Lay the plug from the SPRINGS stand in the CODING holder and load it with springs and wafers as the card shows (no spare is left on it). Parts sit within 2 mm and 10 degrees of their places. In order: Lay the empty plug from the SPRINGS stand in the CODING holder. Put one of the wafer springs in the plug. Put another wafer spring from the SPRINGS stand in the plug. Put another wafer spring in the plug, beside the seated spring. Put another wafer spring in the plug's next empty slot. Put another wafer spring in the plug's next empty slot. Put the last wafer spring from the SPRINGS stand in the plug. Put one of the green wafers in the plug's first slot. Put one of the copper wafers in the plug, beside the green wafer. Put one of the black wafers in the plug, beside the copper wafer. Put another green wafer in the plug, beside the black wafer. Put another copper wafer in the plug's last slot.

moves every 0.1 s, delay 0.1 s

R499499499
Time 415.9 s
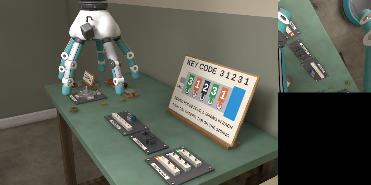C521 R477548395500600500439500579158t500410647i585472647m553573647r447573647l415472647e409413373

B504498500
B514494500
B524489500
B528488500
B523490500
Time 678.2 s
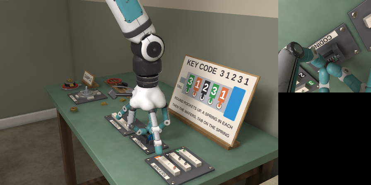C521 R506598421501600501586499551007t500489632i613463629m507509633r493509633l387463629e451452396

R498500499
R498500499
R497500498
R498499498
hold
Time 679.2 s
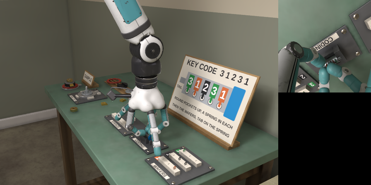C521 R505599421501600501586499551008t500488632i613463629m507510633r493509633l387463629e451452396

hold
hold
hold
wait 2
R499495499t500497500m502503500r498503500
R499490499t500493500m504506500r496506500
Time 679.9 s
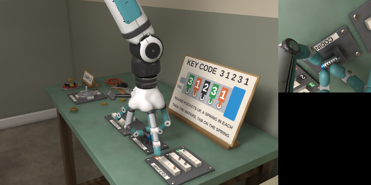C521 R505599421501600501586499551019t500482633i613463629m510514633r490514633l387463629e452452396

R499483500t500490500m506508500r494508500
R499476499t500489500m507509500r493509500
R495466496t500489503m507509503r493509503
R489459493t500489507m507510507r493510507
R481458489t500489511m505507509r493510511
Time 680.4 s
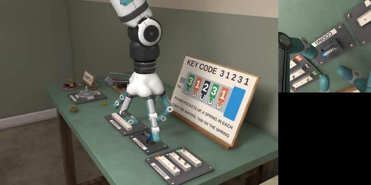C521 R504586420501600501586498551047t500468634i613463629m518525634r481525634l387463629e448444394

R475462485500500500500m505507508r495507508
R475468485m503504505
R478473487
R484481490
R489488493
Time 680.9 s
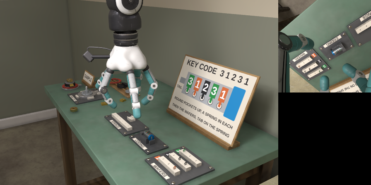C521 R492568414502600501586498551067t500459644i613463629m524534644r475534644l387463629e435426388

R494494496
hold
R500499499
hold
hold
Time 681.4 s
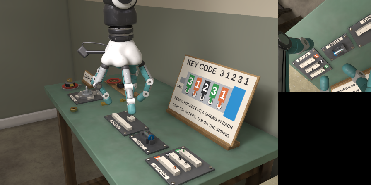C521 R490566412501600501586498551067t500458644i613463629m524534644r475534644l387463629e432423386

hold
hold
hold
hold
hold
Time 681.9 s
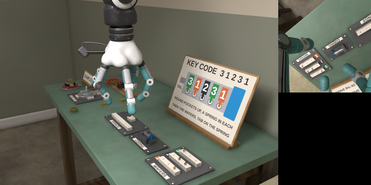C521 R490566412501600501586498551067t500458644i613463629m524534644r475534644l387463629e432423386

hold
hold
hold
hold
hold
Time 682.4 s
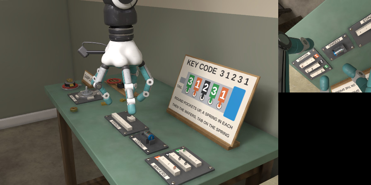C521 R490566412501600501586498551067t500458644i613463629m524534644r475534644l387463629e432423386

done
